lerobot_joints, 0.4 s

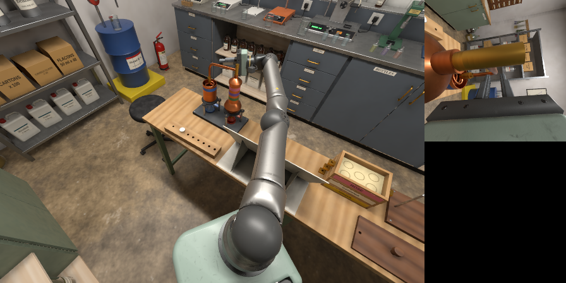R joints 45 96 122 27 141 -84 13, 758 -225 342, 49 86 -12, 12 7 99, 21. Torso joints 581. Base. Head -21 53. Camera 2 123 805, 56 -22 -80, -36 -93 0
{"j1.pos": 45.4, "j2.pos": 95.6, "j3.pos": 121.9, "j4.pos": 26.6, "j5.pos": 140.9, "j6.pos": -84.2, "j7.pos": 13.3, "grip.pos": 19, "t1.pos": 581.2, "forward.pos": 0.0, "left.pos": 0.0, "turn_left.pos": 0.0, "pan.pos": -21.4, "tilt.pos": 52.8}

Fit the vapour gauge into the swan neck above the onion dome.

{"j1.pos": 45.1, "j2.pos": 91.5, "j3.pos": 118.8, "j4.pos": 29.0, "j5.pos": 136.1, "j6.pos": -76.2, "j7.pos": 13.6, "grip.pos": 19, "t1.pos": 581.2, "forward.pos": 0.0, "left.pos": 0.0, "turn_left.pos": 0.0, "pan.pos": -21.3, "tilt.pos": 52.8}
